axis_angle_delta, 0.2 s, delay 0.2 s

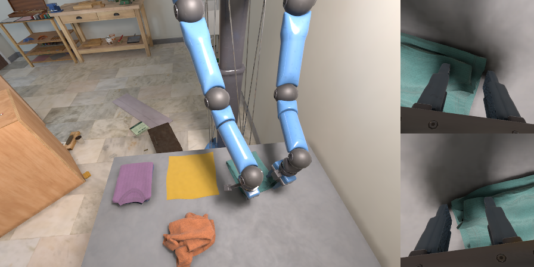R 560 -32 834, -21 8 -97, -95 -27 18, 47. L 522 102 833, -13 -18 -97, 94 28 -18, 47. Base. Camera 926 -215 1643, -68 0 -73, 7 100 -6

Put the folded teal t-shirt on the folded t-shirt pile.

right position: 0.0 0.0 -0.6; rotation: 0.36 -0.93 0.04 0.2
left position: 0.0 -0.1 -0.5; rotation: 0.12 -0.99 -0.08 0.2
base: 0.0 0.0 0.0
